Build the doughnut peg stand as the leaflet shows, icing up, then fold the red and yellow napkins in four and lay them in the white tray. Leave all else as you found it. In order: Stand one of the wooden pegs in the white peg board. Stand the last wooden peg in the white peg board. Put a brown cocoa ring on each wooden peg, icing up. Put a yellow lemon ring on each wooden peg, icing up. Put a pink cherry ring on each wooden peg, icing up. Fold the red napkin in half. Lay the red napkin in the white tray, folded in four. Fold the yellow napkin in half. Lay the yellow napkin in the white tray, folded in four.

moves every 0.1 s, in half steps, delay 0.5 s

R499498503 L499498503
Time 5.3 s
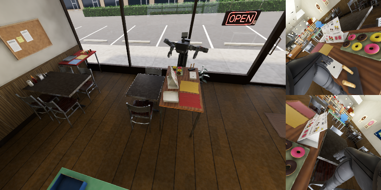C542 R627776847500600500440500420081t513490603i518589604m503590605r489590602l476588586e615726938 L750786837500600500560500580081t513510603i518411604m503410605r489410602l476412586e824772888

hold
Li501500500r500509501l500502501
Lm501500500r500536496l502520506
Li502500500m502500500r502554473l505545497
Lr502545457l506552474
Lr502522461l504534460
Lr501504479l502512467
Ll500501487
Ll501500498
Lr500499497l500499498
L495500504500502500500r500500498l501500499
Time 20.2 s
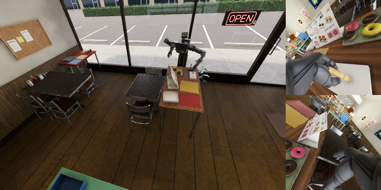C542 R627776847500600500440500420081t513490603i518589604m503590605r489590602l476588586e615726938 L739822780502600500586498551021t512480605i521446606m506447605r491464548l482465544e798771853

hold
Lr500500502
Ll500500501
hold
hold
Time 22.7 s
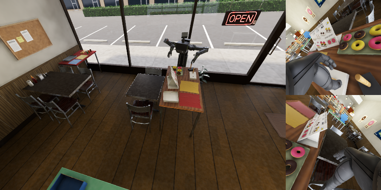C542 R627776847500600500440500420081t513490603i518589604m503590605r489590602l476588586e615726938 L738804813501600499580500560037t512485604i520435605m506436605r492467556l482468550e816759872

L499498503
L499498503
hold
L499502503
L499512503
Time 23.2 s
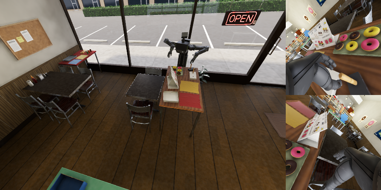C542 R627776847500600500440500420081t513490603i518589604m503590605r489590602l476588586e615726938 L738808822500600500579500562037t512485604i520435605m506436605r492467556l482468550e819758876

L499526503
L499542503
L499552503
L499552503
L501546502
L501536502
L501524502
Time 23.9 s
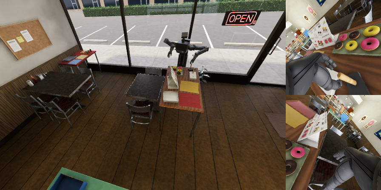C542 R627776847500600500440500420081t513490603i518589604m503590605r489590602l476588586e615726938 L738811822500600500579500562037t512485604i520435605m506436605r492467556l482468550e819758876

hold
hold
hold
Lt500495500i500505500m500505500
hold
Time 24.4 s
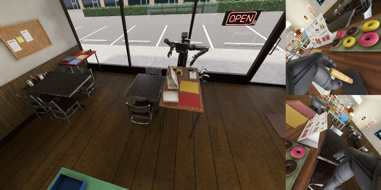C542 R627776847500600500440500420081t513490603i518589604m503590605r489590602l476588586e615726938 L738821822500600500579500562037t512485604i520435605m506436605r492467556l482468550e818759874

Li500505500m500505500
Lt500496500i500505500m500505500
Li500505500m500505500
Lt500497500i500505500m500505500
Lt500496500i500505500m500505500
Lt500496500i500505500m500505500
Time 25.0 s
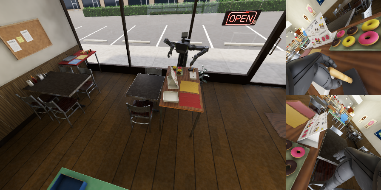C542 R627776847500600500440500420081t513490603i518589604m503590605r489590602l476588586e615726938 L738822822500600500579500562031t512482604i520439605m506439605r492467556l482468550e818759874

Lt500496500i500505500m500505500
Lt500496500i500505500m500505500
Lt500501500i499500500m500505500
Lm500506500
Lm500506500
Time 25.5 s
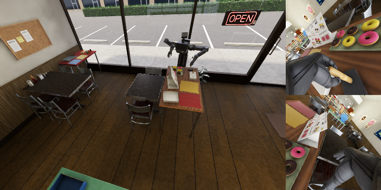C542 R627776847500600500440500420081t513490603i518589604m503590605r489590602l476588586e615726938 L738822822500600500579500562019t513478604i520446605m506446605r492467556l482468550e818759874

Lt501494499i500504499m500501499
Lt501493499i500505499m500500499r500500498l500499499
Ll501499498
Lr500500497
Li499505499l500500498
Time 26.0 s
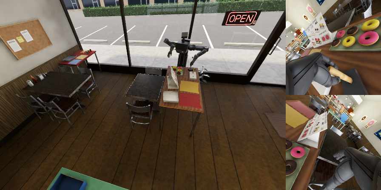C542 R627776847500600500440500420081t513490603i518589604m503590605r489590602l476588586e615726938 L738822822500600500579500562014t512477605i520449606m506453606r492467556l482468550e818759874

hold
Lr500499498l500499499
hold
hold
L499486503
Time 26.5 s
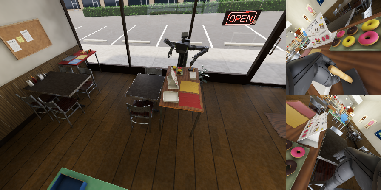C542 R627776847500600500440500420081t513490603i518589604m503590605r489590602l476588586e615726938 L738822822500600500579500562010t513474604i520449606m506456605r492466553l483467548e818759874

L499470503
L497446499500498500500
L498430488500496500500
L489434459500490500500
L481450428500484500500
L468474399500478500500t501495499i499505498l500500499
L458490379498474501500t502493498i499506498m499502499
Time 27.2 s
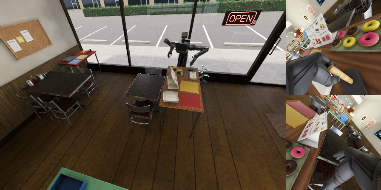C542 R627776847500600500440500420081t513490603i518589604m503590605r489590602l476588586e615726938 L737819821500600500579500562010t512475605i520450606m506456605r492466551l482466547e818759874

L452500370498472501500t502492498i499507498r500499499
L451502367498470501500t502491498r500499498l500500499
L455504365497468499500t502492498m500501499e400538418
L460504363497468499500l500500499e397526428
L477504361496468500500i498508497r500500499e396518435
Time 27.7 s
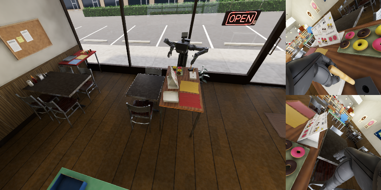C542 R627776847500600500440500420081t513490603i518589604m503590605r489590602l476588586e615726938 L734809809500600501572499569010t512475605i520450606m506456605r492466551l482466546e814761868

L496504362496470500500e397516445
L517504367496470500500
L534504378497472499500
L538504404497478499500
L533502436497484499500
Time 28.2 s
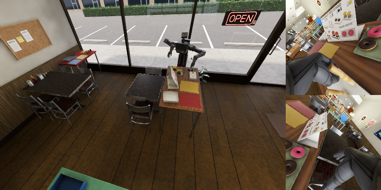C542 R627776847500600500440500420081t513490603i518589604m503590605r489590602l476588586e615726938 L725810780500600501556499583007t512473604i521449606m505458603r492465549l482466545e796769851

L521500466496490500500
hold
Lt503494499i499507498m500500501
L503498501t503496499i499506498m500499501
L501498502r500500501
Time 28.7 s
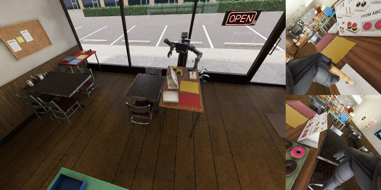C542 R627776847500600500440500420081t513490603i518589604m503590605r489590602l476588586e615726938 L729811755499600502540499592007t512473604i520450606m505458603r492465549l482466545e776771842

L501498502499500498500t502495499l501500501
Lr500500502
hold
L501498504
L503502501499500503500
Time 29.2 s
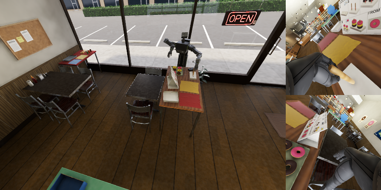C542 R627776847500600500440500420081t513490603i518589604m503590605r489590602l476588586e615726938 L731811751499600500537500593008t513474605i520450606m505457604r492465549l482466545e773771841

L506506500
L510512498500500504500
L512516498500500504500
L508518499
L504522500499500503500
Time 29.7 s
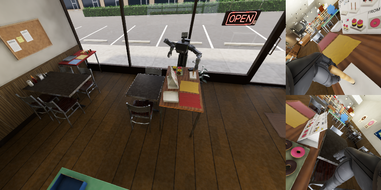C542 R627776847500600500440500420081t513490603i518589604m503590605r489590602l476588586e615726938 L731811751500600500537500593009t513475605i520450606m505457604r492465551l482466546e772771841

L503524501
L501526504
L500528504
L500528504
L500522504
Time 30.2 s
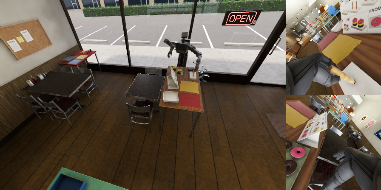C542 R627776847500600500440500420081t513490603i518589604m503590605r489590602l476588586e615726938 L733815750497600500537501593009t513475605i520450606m505457604r492465551l482466546e772773841

L500516504
hold
hold
hold
hold
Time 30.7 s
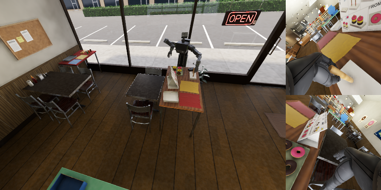C542 R627776847500600500440500420081t513490603i518589604m503590605r489590602l476588586e615726938 L733821750497600499537502593009t513475605i520450606m505457604r492465551l482466546e772775841

Lt501496499i500502499m500499500
Lt499510502i501485501m501490502r499500503l500500501
Lt499535500i502458498m501465502r499497525l501502513
Lt498550492i500445489m500449496r497468545l499489535
Lt498546485i499457486m498444485r497432536l494455539
Lt499529486i496477488r495428514l489429513
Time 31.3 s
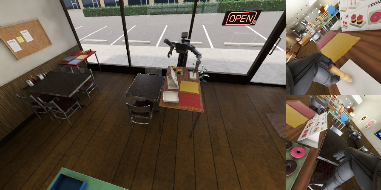C542 R627776847500600500440500420081t513490603i518589604m503590605r489590602l476588586e615726938 L733822750497600499537502593008t513474605i520450605m505457604r492465551l482466546e772776841

Lt500514489i497490493m498482489r501452494l493438491
Lt501506494i498494495m499494495r502485494l497467482
Lr502493496
Rt500499500i500501500 Lr501496497l500497496
Rt500494498i500507497m500504498r500502499
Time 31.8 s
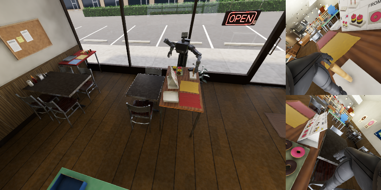C542 R627776847500600500440500420081t513490603i518589604m503590605r489590602l476588586e615726938 L733823750497600499537502593081t512517600i521401598m505408602r489439595l481457580e772776841

Rt498487493i500515492m500511494r500508496l500504497 Ll500499499
Rt499483489i500521487m500514491r500515491l499508494
Rt500485489i500514490m500514490r500516489l498514488
Rt501491491i500510491m500510492l498515486
Ri500506494m500508494r500507494
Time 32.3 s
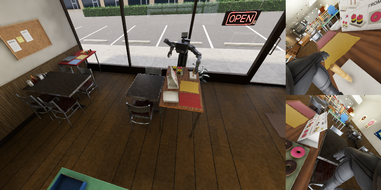C542 R627776847500600500440500420081t512489603i518589604m503590605r489590602l476588586e615726938 L733823750497600499537502593081t512531589i518390589m503389591r489390589l474395571e772776841

Ri500505494r500504496
Ri500501497l499502497
L499490503
L499480503
R501500502 L496458506498498501500
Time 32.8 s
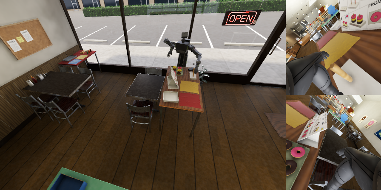C542 R627776847500600500440500420081t512471591i518607594m503606594r489607592l475600576e615726938 L733823750497600499537502593081t512531589i518390589m503389591r490389587l474395570e772776841

R501502502 L493436509499496503500
R506512500497500497500t500505506i500495505m500494505r500495505l502495505 L476424520498492507500t500495505i500506505m500506505r500506505l502505506
R511526496493500494500t500510509i500489509m500488509r500489509 L452426536498484511500t500490509i500512509m500511509r500511509l502509510
R519546488489500489500t500511509i500489509m500488509r500488509l501495505 L426444552498476518500t500489508i500512509m500512509r500512509l502509510e523484504
R529568480486500486500i500495504m500494504r500494504l500497503 L404466563498470522500t500491506i500505504m500505504r500505504l501505504
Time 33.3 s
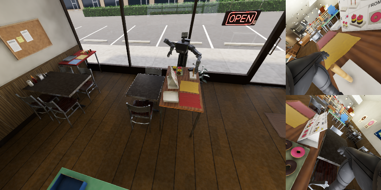C542 R627776847500600500440500420081t512469589i518610589m503611591r489611588l474604572e615726938 L733822750497600499537502593081t512531589i518390589m503389591r490389587l474395570e772776841

R539590472482498481500t501503502m500499500r500496502 L395492568499468524500t500496503i500502502m500502501r500504502l500503502
R545604468479498478500t500500499i500496502m500497501e490560469 L391516572499466526500t500503498i500501500m500501500r500502501
R548614464476498477500t500495496i500497502m500498501e493570464 L392534571497466527500t500507495i500503501m500502501
R550618464475498475500t500499499e496576463 L394546571497466527500t500501499i500502501
R552620463475498475500t500506503i500497501m500499500 L398556569498466529500t500497502
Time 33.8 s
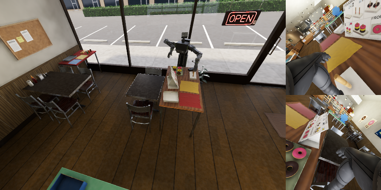C542 R629780846503600497440500420081t512477596i518601597m503601599r489602595l477597579e614728937 L726809754491600497529505596081t512523596i518399597m503398598r490398595l476402578e776772842

R550620464475500475500t501519507i500491503m500496501 L400562568498464529500t500496503
R549614466475500475500t500500501i500501500m500501500 L397566567498464529500t500497501
R548608469478500476500t500501500i500499500m500500501 L397566567497464527500t500498500i500502501m500502501
R541594472479500480500t500491497i500505498m500502500e511600479 L397564567497464527500t500501499i500500501m500501500e422554502
R534580476483500483500t500496498 L400558568497466527500t500499500i500501500
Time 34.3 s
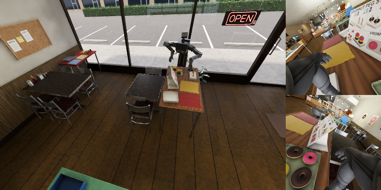C542 R638801838517597484441497420081t513477596i518597600m503597601r489598597l476595580e612740931 L704812768476597491504510599081t513524596i518403599m503402600r490402597l476405580e776775842

R528560483486500486500 L412548560498470522500t500500501i500499500m500499500l501501501
R517540489490500491500 L432536547498476518500
R509524496 L456520532
Ll500499500
R503502501497500499500 L492502507499498503500
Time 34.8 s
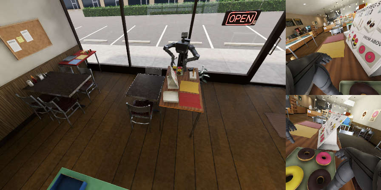C542 R649824830533589469440495420081t513484600i518594601m503597601r489598597l476595580e613761924 L682825781461590481476510597081t513519598i518404600m503403601r490402597l476405580e764786842

hold
hold
hold
hold
hold
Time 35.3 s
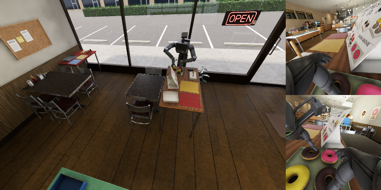C542 R653833827539585464440493420081t513481599i518597600m503597601r489598597l476595580e615771923 L669832789454585474461507592081t513519599i518402600m503402601r490402597l477406581e753793844

hold
R500496504
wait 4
R501512502 L503510503
R502524499 L505522502
R502542499e514526491 L508540499
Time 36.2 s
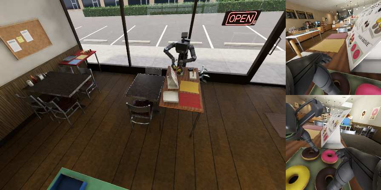C542 R653833827539584463440493420081t513481599i518597600m503597601r489598597l476595580e615771923 L669833789454585473460507592081t513519599i518402600m503402601r490402597l476405580e753793844

R501552497500498500500 L508550499
R500558500 L506556500e494516507
R499554503 L503554503
R500546504 L501542504
R501534504 L500532504
L501518502
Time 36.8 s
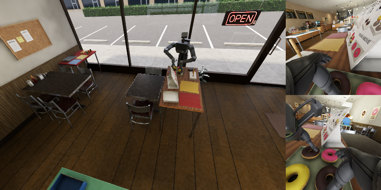C542 R653836826539584463440493420081t513481599i518597600m503597601r489598597l476595580e615773923 L669836789454585473460507592081t513519599i518402600m503402601r490402597l476405580e753795844

hold
L501502502
R499500503t500503502i500497502m500497502r500499501l500498501 Lt500494503i500506503m500503502r500502501l500502501
Rt500505503i500495503m500495503r500497503l500496503 Lt500491504i500508504m500505503r500504503l500504503
Ri500495503m500495503r500496503l500496503 Li500508504l500504503
